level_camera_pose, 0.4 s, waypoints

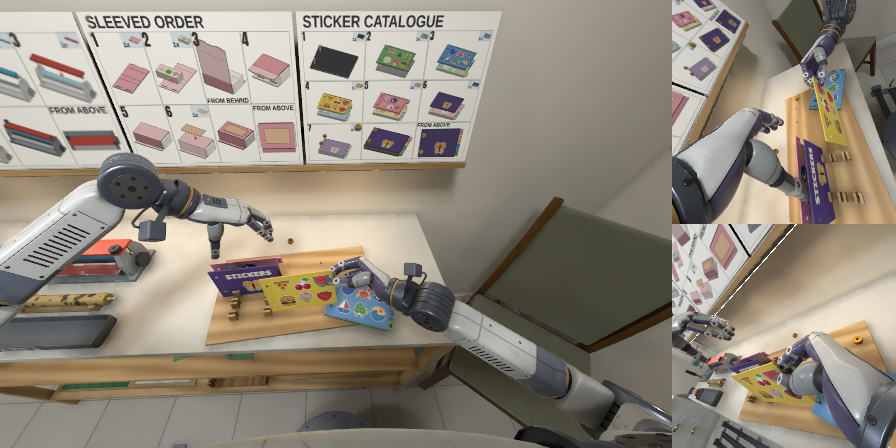R -12 468 278, -96 25 -9, -6 11 99, 0, tips 15 41 124, 23 55 125, 5 53 125, -10 40 59, -21 41 53. L -207 389 317, 0 100 0, -89 0 -45, 96, tips 15 12 123, 21 -106 124, 4 -106 125, -13 -107 122, -28 -104 102. Base. Head -3 45. Camera 622, 0 71 70, 100 0 0
R497617320404525491494511599000t500500500i500500500m500500500r500500500l500500500 L448597329500600500411500455096t500500500i500500500m500500500r500500500l500500500 B500500500 E500500

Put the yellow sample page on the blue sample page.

R513618322403522491501540592000t502521491i498491496m500490495r500501498l500501498
